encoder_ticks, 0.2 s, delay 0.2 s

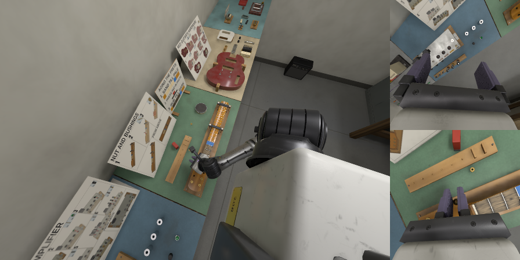R joints -24 31 -39 121 -30 -68 -109, 250 -208 104, 59 -16 -79, -26 -97 1, 13. L joints 38 113 -31 144 -74 63 -9, 293 376 534, 25 -16 -95, -74 -67 -8, 94. Torso joints 693. Base. Head -69 66. Camera 182 -56 889, 15 -39 -91, -93 -36 0
1772,2402,1608,3429,1711,1276,808,13,2476,3335,1698,3685,1205,2767,1951,94,693,0,0,2048,1266,2794

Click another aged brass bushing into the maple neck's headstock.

1772,2302,1546,3373,1613,1259,818,0,2476,3335,1697,3685,1204,2766,1951,94,693,0,0,2048,1267,2793
